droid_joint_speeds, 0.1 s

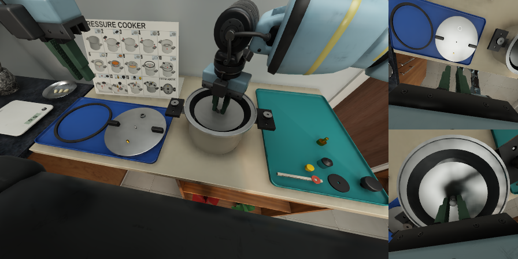R joints 131 14 -97 90 -75 87 95, 488 -12 133, 1 0 -100, -34 -94 0, 19. L joints 145 59 -86 112 117 -111 59, 396 297 270, 0 0 -100, 0 -100 0, 14. Torso joints 423. Base. Camera 178 13 423, 59 11 -80, 18 -98 0

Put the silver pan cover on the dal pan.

[-0.02, 0.01, -0.01, -0.01, -0.02, -0.01, -0.01, 1.00, 0.00, 0.00, 0.00, 0.00, 0.00, 0.00, 0.00, 0.87, 0.000, 0.000, 0.000, 0.00]
